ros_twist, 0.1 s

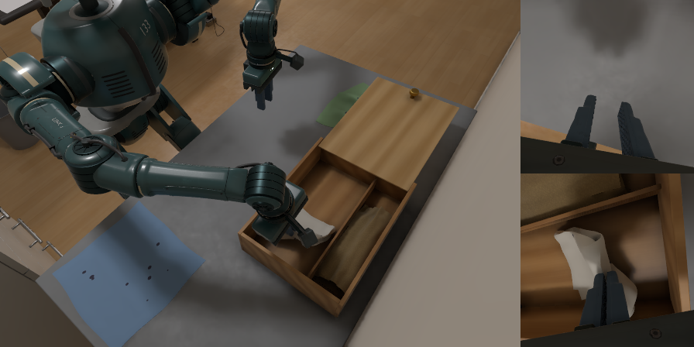R 643 -76 81, 7 24 -97, -1 -97 -24, 2. L 388 170 125, -1 1 -100, 15 -99 -1, 28. Base. Camera 833 -355 739, -40 43 -80, 79 62 -6

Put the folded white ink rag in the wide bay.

right_twist: {linear: {x: 0.001, y: -0.017, z: -0.016}, angular: {x: 0.00, y: 0.00, z: 0.00}}
right_gripper: {position: 0.000}
left_twist: {linear: {x: 0.000, y: 0.000, z: 0.000}, angular: {x: 0.00, y: 0.00, z: 0.00}}
left_gripper: {position: 0.028}
cmd_vel: {linear: {x: 0.000, y: 0.000}, angular: {z: 0.00}}
